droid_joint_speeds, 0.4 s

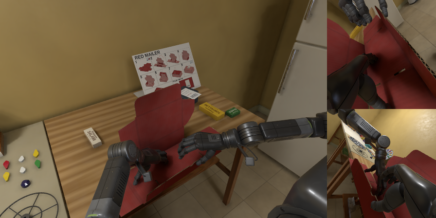R joints 40 46 -70 120 25 -23 26, 398 -4 936, 33 43 -84, 42 72 54, 63, tips 16 6 125, 21 85 125, 4 85 125, -13 85 122, -28 88 109. L joints 43 33 -51 86 74 -63 -50, 485 113 845, 12 2 -99, -16 99 0, 96, tips 15 28 114, 20 -122 113, 2 -123 114, -13 -124 111, -28 -118 91. Torso joints 352. Base. Camera 31 328 1496, 70 -43 -57, -53 -85 -2

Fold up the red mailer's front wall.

[-0.28, -0.27, 0.37, -0.18, -0.33, -0.28, 0.27, 0.52, 0.000, 0.003, -0.001, 0.000, 0.000, 0.000, 0.000, 0.000, 0.000, 0.000, 0.000, 0.000, 0.000, 0.000, 0.000, 0.00, 0.00, 0.00, 0.00, 0.00, 0.00, 0.00, 0.00, 0.000, 0.000, 0.000, 0.000, 0.000, 0.000, 0.000, 0.000, 0.000, 0.000, 0.000, 0.000, 0.000, 0.000, 0.000, 0.000, 0.000, 0.000, 0.000]
